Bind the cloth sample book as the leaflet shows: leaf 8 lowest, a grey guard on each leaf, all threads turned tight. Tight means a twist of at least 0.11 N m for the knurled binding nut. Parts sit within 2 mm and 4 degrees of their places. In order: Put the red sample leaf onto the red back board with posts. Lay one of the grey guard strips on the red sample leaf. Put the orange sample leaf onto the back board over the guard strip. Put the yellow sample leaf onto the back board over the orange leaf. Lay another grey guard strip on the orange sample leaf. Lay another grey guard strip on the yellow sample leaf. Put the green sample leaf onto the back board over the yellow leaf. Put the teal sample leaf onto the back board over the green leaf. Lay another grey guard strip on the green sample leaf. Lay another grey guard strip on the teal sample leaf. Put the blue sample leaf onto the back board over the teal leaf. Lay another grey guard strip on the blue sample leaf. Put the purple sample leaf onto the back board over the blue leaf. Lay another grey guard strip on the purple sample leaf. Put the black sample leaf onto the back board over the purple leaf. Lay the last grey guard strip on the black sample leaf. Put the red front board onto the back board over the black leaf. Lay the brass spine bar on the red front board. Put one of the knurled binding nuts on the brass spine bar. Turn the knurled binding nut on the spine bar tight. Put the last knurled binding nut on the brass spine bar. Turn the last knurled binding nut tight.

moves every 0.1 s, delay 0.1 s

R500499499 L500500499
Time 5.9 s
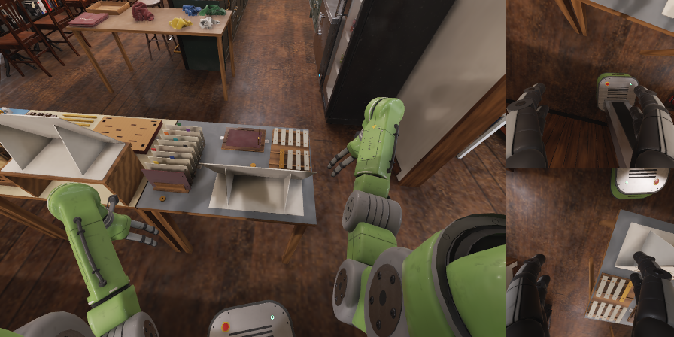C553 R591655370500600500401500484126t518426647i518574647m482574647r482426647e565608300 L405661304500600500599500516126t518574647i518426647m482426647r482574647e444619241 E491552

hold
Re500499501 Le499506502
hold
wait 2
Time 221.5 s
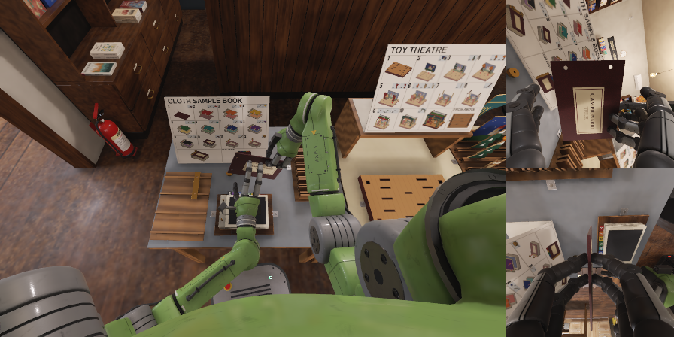C560 R517655348466594500500500400000t519493645i518508646m482508646r482493646e544617274 L494662338499501600533406501126t518581642i518419643m482419643r482581643e438641228 E490560

L501500520498499498500
L501499514498500499500
L500500506
hold
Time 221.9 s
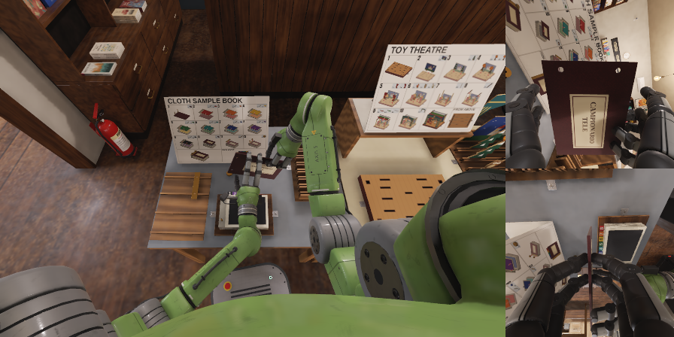C560 R517655348466594500500500400000t519493645i518508646m482508646r482493646e544617274 L495662346499504600532405504126t518581642i518419643m482419643r482581643e442642230 E490560

Rt500509496 L499499499500500499500
hold
L500499499
hold
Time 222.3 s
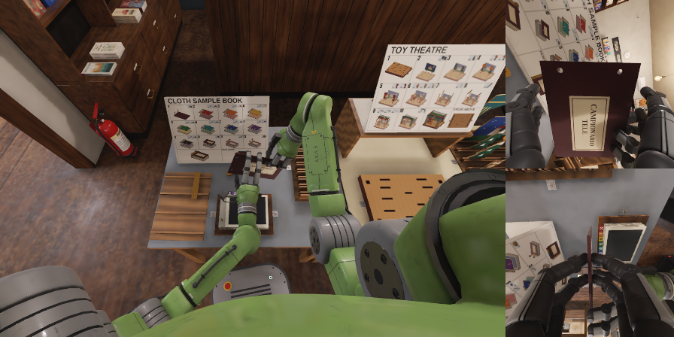C560 R517655348466594500500500400000t519493645i518508646m482508646r482493646e544617274 L495662346499504600531405504126t518581642i518419643m482419643r482581643e442642230 E490560

hold
L501500499
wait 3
Lt500494504i500506504m500505503r500495503
Lt500488504i500512504m500510504r500490504
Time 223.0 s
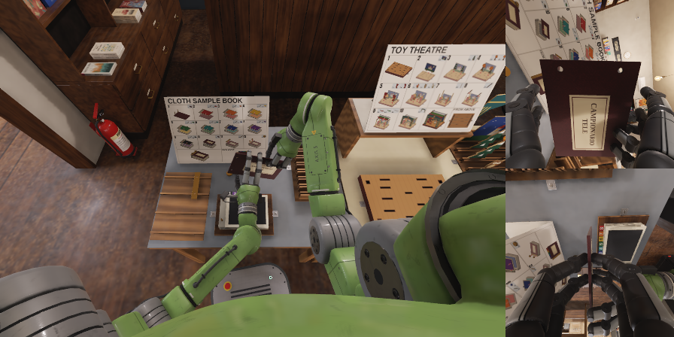C560 R517655348466594500500500400000t519493645i518508646m482508646r482493646e544617274 L495662346499504600531405504126t518580643i518420644m482420643r482580643e442642231 E490560

Lt500488503i500512503m500511503r500489503
Li500505501m500509502r500491502
Lt500501500i500507503m500508503r500492503
Lt500492503i500526506m500525506r500476506
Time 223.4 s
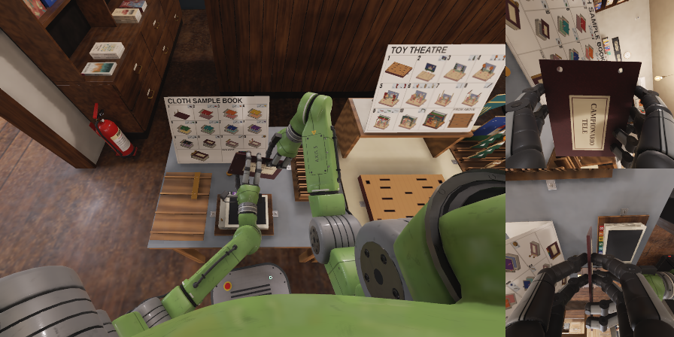C560 R517655348466594500500500400000t519493645i518508646m482508646r482493646e544617274 L495662346499504600531405504126t518571646i518428646m482428646r482571646e442642231 E490560

Lt500480505i500543505m500542505r500459505
Lt500475506i500546504m500545504r500452504
Lt500475505i500543503m500543503
Li500542503m500541503r500453504
Li500541503r500454504
Lt500477505i500540504m500540504
Li500539504m500539504r500456505
Rt500505498i500491496m500489495r500510496 Lt500478504i500538504m500538504r500457504
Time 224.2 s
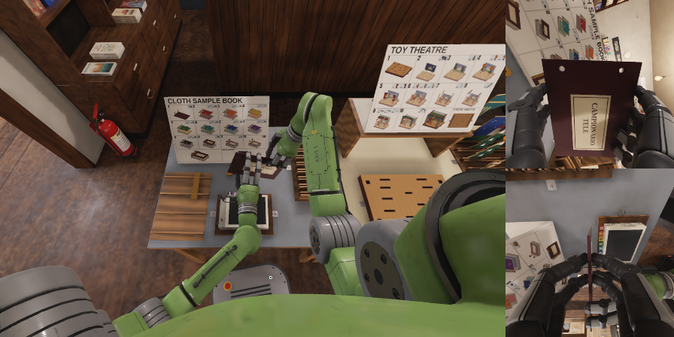C560 R517655348466594500500500400000t519492646i518509646m482508646r482492646e544617274 L495662346499504600531405504124t518572647i518431648m482431647r482571647e442642231 E490560

Rt500499500i500499500m500500501r500501500 L500498499
Ri500501500m500501500r500499500
Rt500498500i500501500m500501500r500499500 Li500538504m500537504r500458504
R500499498i500502499m500502499r500498499 L500498499
Rt500497500i500503500m500503500r500498500 Lt500479504i500536504m500536504r500459504
R502494499t500492500i500509500m500509500r500490500
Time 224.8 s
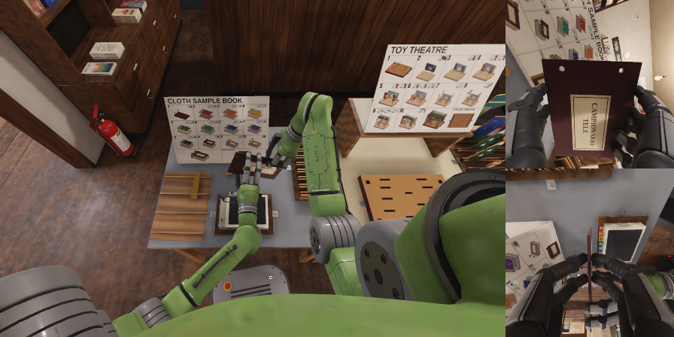C560 R517654347466594500500500400005t519490646i518511646m482511646r482490646e544617274 L495662346499504600531405504124t518572646i518431648m482431647r482571646e442642231 E490560

R505485499t500492500 L499502499
R514480499t500494501 L498505498498499500500t500480504i500535504m500535504r500460505
R526482499r500497500 L497508496495499499500
R537493499 L495509492489498498500
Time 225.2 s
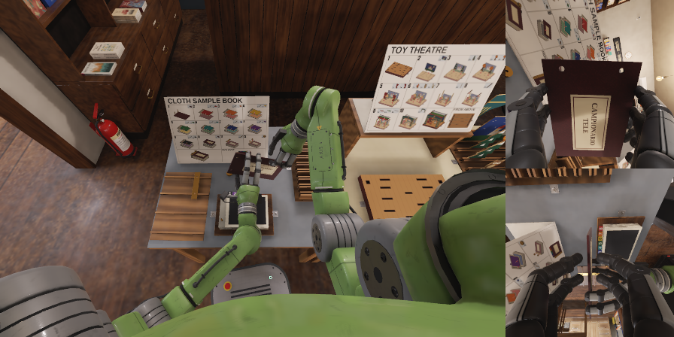C560 R523648347466594500500500400021t519482646i518519646m482518646r482481646e546613274 L494664345498507600530405507125t518572646i518431648m482431647r482571647e442642230 E490560

R546506499t500499500 L494509487481497497500
R548516500500500499500 L494510483474496496500
R546519501500500497500 L494510482471496495500
R535520504500500493500 L493511483470495495500
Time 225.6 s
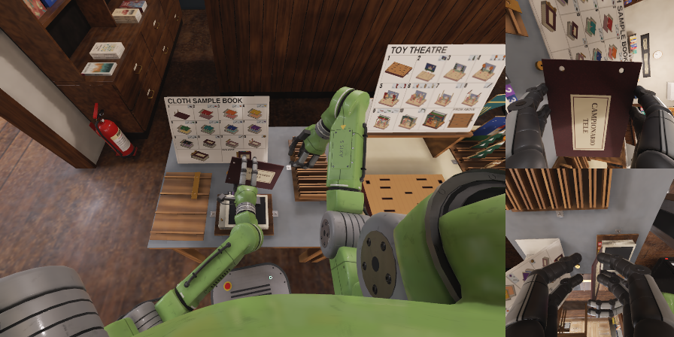C560 R542653348466594500500500400022t519481646i518519646m482519646r482481646e549612274 L492669340494539592524411539125t518572646i518431648m482431647r482571647e440639229 E490560

R520521509501500488500 L493511483470495495500
R507521512501500483500 L493510483470495494500
R501521514500500481500 L492511483469495494500
R499518513501500482500 L492512484470495495500m500534505
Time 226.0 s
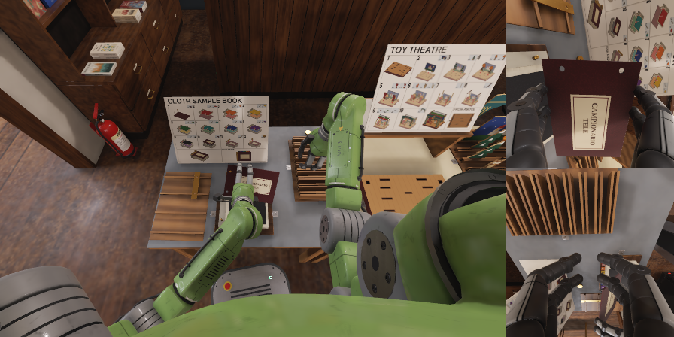C560 R548662353486599499500499400022t519481646i518519646m482519646r482481646e548615278 L489675332493573568515434573125t518572646i518431648m482431647r482571647e443636231 E490560

R499514510501500486500 L492514485471495495500
R499508506501500491500 L492517485472495496500
R499504502 L492519486474495496500
L492520487475496496500t500479505m500535504r500459505
